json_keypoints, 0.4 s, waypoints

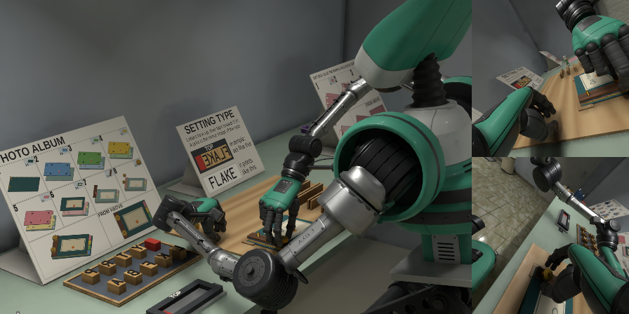R 383 33 819, 0 1 -100, 7 100 1, 31, tips 15 23 124, 24 70 125, 7 70 125, -10 40 64, -22 39 59. L 540 71 805, -4 -51 -86, -25 84 -49, 12, tips 15 -34 124, 21 -61 126, 4 -61 125, -12 -61 122, -28 -64 109. Base. Camera -425 1378 1522, 55 -78 -31, -82 -57 0
{"right": {"points": [382.4, 31.0, 939.1, 380.7, 6.9, 818.8, 384.4, 58.3, 819.5], "thumb": [15.2, 23.5, 124.0], "index": [24.2, 69.7, 125.4], "middle": [6.6, 70.2, 125.4], "ring": [-9.6, 40.0, 63.8], "little": [-21.6, 39.2, 58.8]}, "left": {"points": [544.5, 132.3, 908.4, 535.7, 84.3, 797.6, 543.7, 57.6, 813.1], "thumb": [15.0, -33.8, 123.7], "index": [20.8, -60.5, 125.7], "middle": [4.1, -60.8, 125.4], "ring": [-12.5, -61.1, 121.7], "little": [-27.7, -63.7, 109.3]}, "base": [0.0, 0.0, 0.000]}

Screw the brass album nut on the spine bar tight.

{"right": {"points": [384.8, 31.0, 938.0, 395.8, 9.8, 817.7, 372.3, 55.6, 818.4], "thumb": [14.4, 23.7, 124.1], "index": [24.1, 68.9, 125.3], "middle": [5.6, 69.5, 125.6], "ring": [-9.6, 40.0, 65.5], "little": [-21.3, 39.2, 59.0]}, "left": {"points": [545.2, 132.7, 900.6, 533.3, 93.0, 785.2, 546.2, 50.1, 809.9], "thumb": [11.9, -13.9, 126.8], "index": [20.8, -60.7, 125.8], "middle": [4.1, -60.8, 125.7], "little": [-27.7, -63.6, 109.3]}, "base": [0.4, 0.2, 0.000]}
